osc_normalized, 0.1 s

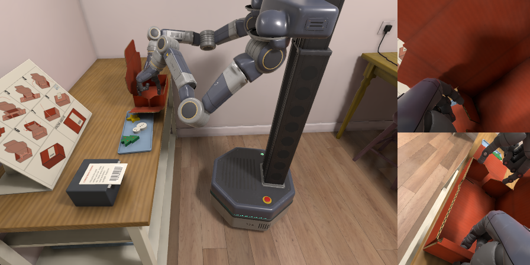R 570 -106 790, 3 -11 -99, -5 99 -11, 4, tips 13 30 125, 17 51 121, 6 49 64, -10 44 55, -22 42 51. L 541 96 836, -2 -1 -100, -99 -17 2, 48, tips 17 -3 124, 15 -90 126, 7 -44 74, -10 -40 66, -22 -39 60. Base. Camera 177 931 1310, 13 -77 -63, -99 -15 -2

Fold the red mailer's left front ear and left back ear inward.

[-0.001, 0.000, -0.007, 0.000, 0.000, 0.000, 1.00, 0.000, 0.000, 0.000, -0.006, 0.006, 0.000, 0.000, 0.000, 0.000, 0.000, 0.000, 0.000, 0.000, 0.000, 0.000, -0.002, 0.000, 0.001, 0.000, 0.000, 0.000, 0.08, 0.000, 0.000, 0.000, 0.000, 0.000, 0.000, 0.000, 0.000, 0.000, 0.000, 0.000, 0.000, 0.000, 0.000, 0.000, 0.000, 0.000, 0.000]
